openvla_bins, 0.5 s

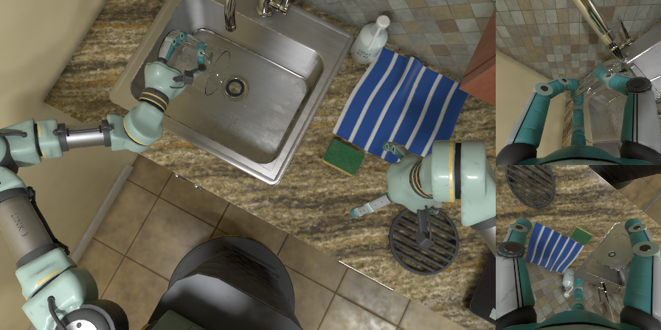R 271 45 729, 1 16 99, -88 -46 8, 142, tips 0 -82 147, 71 41 147, -71 41 147. L -143 -284 877, 35 -89 28, 88 42 22, 28, tips 0 38 146, 6 -4 143, -17 -10 147. Camera 1042, -1 -16 -99

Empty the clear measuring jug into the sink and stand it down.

128 128 128 128 128 128 255 128 128 128 128 128 128 128 128 128 108 120 128 91 189 132 23 128 128 128 128 128 128 128 128 128
